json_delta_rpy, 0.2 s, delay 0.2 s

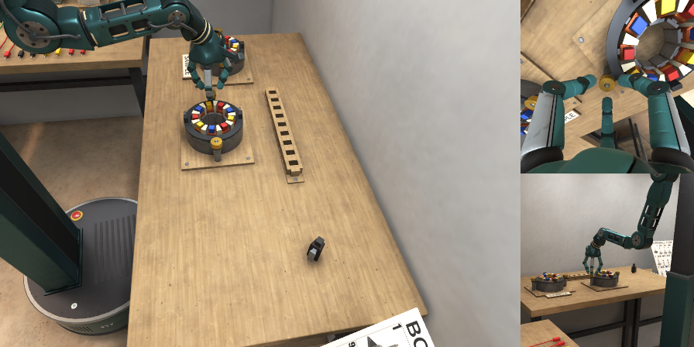R 508 33 96, 0 0 -100, -96 -27 0, 40, tips 0 -28 152, 24 14 152, -24 14 153. Base. Camera 387 -712 665, 22 58 -78, 95 -30 5

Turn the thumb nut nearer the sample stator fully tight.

{"arm": {"position": {"x": -0.9, "y": -0.4, "z": 13.8}, "grip": 0.29, "thumb": {"thumb_x": 0.0, "thumb_y": -3.2, "thumb_z": 0.0}, "index": {"index_x": 2.0, "index_y": 1.4, "index_z": 0.1}, "middle": {"middle_x": -1.2, "middle_y": 0.6, "middle_z": -0.2}}}
